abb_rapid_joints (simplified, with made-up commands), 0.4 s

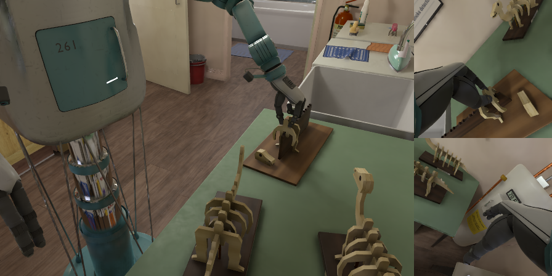R joints 10 42 0 133 36 -95 27, 401 -315 1098, 0 0 -100, 100 0 0, 96, tips 15 -12 123, 21 106 124, 4 106 125. L joints 65 72 -92 101 38 -40 63, 468 407 976, 0 1 -100, -99 -12 0, 4, tips 15 -32 124, 16 -57 126, 7 -44 68. Torso joints 456. Base. Camera 825 -382 1446, -55 64 -53, 76 65 0
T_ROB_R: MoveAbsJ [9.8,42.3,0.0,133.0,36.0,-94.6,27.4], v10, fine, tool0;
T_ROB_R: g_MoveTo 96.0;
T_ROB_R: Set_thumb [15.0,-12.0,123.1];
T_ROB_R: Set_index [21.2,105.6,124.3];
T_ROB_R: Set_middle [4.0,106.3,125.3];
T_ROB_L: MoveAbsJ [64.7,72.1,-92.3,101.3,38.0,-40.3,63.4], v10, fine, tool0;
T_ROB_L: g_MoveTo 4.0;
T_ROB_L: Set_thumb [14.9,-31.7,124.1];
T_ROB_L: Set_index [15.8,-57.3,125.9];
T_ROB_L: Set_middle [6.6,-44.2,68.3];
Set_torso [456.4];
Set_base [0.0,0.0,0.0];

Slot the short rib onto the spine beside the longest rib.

T_ROB_R: MoveAbsJ [9.9,42.3,0.0,132.9,36.1,-94.6,27.3], v10, fine, tool0;
T_ROB_L: MoveAbsJ [72.9,71.4,-92.0,109.3,42.4,-52.3,64.9], v200, fine, tool0;
T_ROB_L: g_MoveTo 0.0;
T_ROB_L: Set_thumb [16.1,-44.6,120.1];
T_ROB_L: Set_index [18.0,-44.1,121.1];
T_ROB_L: Set_middle [6.6,-44.2,65.8];
